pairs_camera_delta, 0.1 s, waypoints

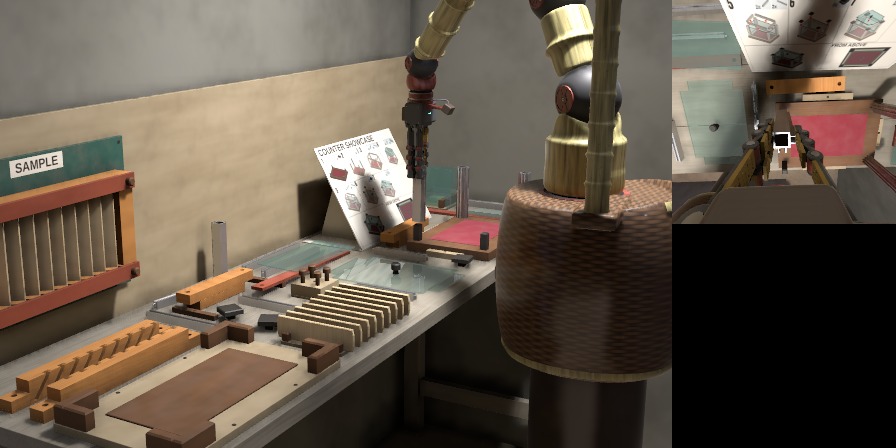R 219 -143 2530, 0 97 25, 51 -22 83, 30. Base. Camera 1556, -1 -97 -25

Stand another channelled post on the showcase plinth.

position x=+0 y=+2 z=+0 rotation rx=+0.1 ry=+0.3 rz=+0.2 grip=-30 | base forward=+0 left=+0 turn_left=+0.0
